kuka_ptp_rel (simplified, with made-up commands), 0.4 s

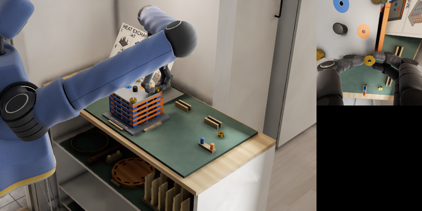R joints 116 17 -105 105 -77 21 161, 700 41 159, 0 -1 -100, 96 29 0, 20, tips 0 -24 159, 15 18 160, -15 18 160. Torso joints 608. Camera -184 -1652 1247, 40 75 -52, 89 -46 0

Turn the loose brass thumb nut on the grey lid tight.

PTP_REL {A1 1.99, A2 -0.48, A3 -2.48, A4 0.25, A5 2.64, A6 1.24, A7 -31.41}
GRIP(30.7)
SET_thumb({thumb_x 0.0, thumb_y -7.1, thumb_z 1.0})
SET_index({index_x 0.0, index_y 8.5, index_z 1.0})
SET_middle({middle_x 0.0, middle_y 8.2, middle_z 0.8})
